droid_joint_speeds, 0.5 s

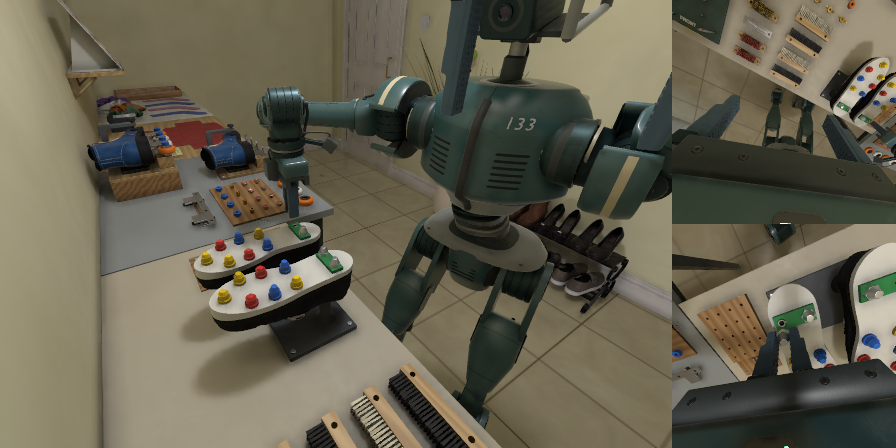R joints 81 68 -66 127 -83 104 -98, 346 -270 200, 0 1 -100, 39 92 0, 16. L joints 148 14 -131 60 -34 105 -148, 470 152 481, 0 0 -100, 0 -100 0, 110. Torso joints 370. Base. Camera 728 203 527, -63 -58 -52, -68 74 1

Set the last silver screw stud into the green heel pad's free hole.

[-0.04, 0.00, 0.03, 0.00, -0.01, 0.01, -0.65, 1.00, 0.00, 0.00, 0.00, 0.00, 0.00, 0.00, 0.00, 0.00, 0.000, 0.000, 0.000, 0.000]
